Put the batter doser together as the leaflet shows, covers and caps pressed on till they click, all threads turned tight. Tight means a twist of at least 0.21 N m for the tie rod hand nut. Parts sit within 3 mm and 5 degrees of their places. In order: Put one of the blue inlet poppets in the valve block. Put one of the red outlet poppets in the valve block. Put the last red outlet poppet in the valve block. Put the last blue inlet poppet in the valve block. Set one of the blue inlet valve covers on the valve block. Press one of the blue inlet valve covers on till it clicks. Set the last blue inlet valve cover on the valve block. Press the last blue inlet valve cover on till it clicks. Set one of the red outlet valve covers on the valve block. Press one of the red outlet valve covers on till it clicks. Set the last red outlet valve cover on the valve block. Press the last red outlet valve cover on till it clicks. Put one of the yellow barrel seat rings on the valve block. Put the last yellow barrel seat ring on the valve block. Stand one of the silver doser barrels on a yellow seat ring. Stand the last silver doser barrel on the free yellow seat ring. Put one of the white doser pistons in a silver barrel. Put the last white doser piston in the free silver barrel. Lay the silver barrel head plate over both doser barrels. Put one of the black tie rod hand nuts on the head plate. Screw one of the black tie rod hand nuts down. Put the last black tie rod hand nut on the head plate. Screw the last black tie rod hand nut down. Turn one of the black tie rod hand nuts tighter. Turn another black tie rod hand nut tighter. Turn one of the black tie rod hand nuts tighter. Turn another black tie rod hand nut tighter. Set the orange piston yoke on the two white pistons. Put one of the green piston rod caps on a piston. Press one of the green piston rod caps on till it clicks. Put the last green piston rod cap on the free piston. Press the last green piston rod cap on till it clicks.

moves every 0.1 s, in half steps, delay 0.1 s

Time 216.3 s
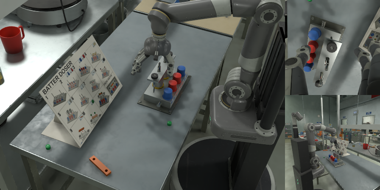C544 R522757550497600500401497517141t500418680i530607670m500582681r470614666e621672537

Ri500512491r500508493
Rt500495498i500506495r500505496
R502492504t500508499m500492500
R503478507500498500500t500513500m500488500
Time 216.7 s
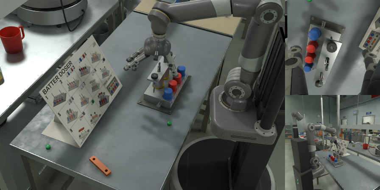C544 R522757550497600500401497517153t500407676i530624657m500590678r470625657e621672537

R509466520500492500500m500489500
R517460538500486500500t500509499i500503497m500490499
R529462559499480498500t500507499m500490499
R537470577501476497500t500507499m500489499
